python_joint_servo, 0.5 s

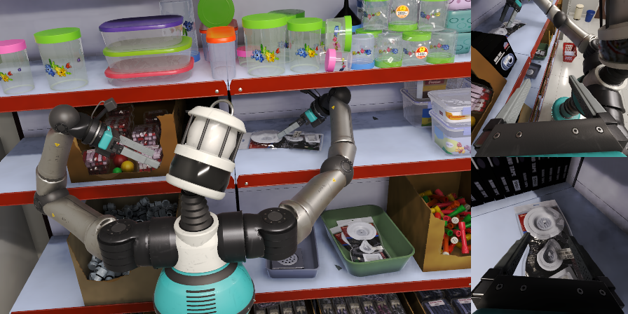R joints 93 45 -45 47 -79 93 -49, 565 -281 1162, 45 65 -61, 83 -56 1, 80. L joints 91 50 -7 121 -46 101 28, 195 113 1270, 18 -78 -59, -96 -28 8, 80. Torso joints 191. Camera -871 -99 1768, 90 0 -43, -3 -100 -7
right.servo_j([1.625, 0.792, -0.790, 0.821, -1.385, 1.625, -0.847])
right.gripper.move(0.080)
left.servo_j([1.585, 0.864, -0.116, 2.117, -0.799, 1.763, 0.483])
left.gripper.move(0.080)
torso.move(0.191)

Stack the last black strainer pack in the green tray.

right.servo_j([1.539, 0.782, -0.790, 0.816, -1.369, 1.585, -0.925])
left.servo_j([1.585, 0.861, -0.120, 2.115, -0.802, 1.763, 0.481])
